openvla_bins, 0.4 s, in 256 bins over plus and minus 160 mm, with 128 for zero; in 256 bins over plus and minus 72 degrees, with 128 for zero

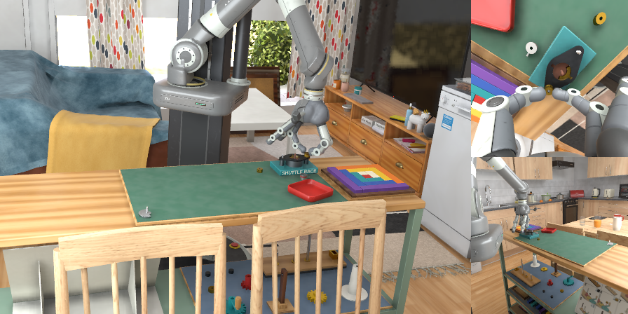R 225 -15 1768, -6 94 35, -77 -26 58, 10, tips 0 -19 159, 30 125 157, 0 15 161, -30 125 157. Base. Camera 1494, 6 -94 -35

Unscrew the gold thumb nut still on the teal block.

128 128 128 128 128 128 0 128 130 127 128 121 134 128 125 127 128 119 135 128 128 128
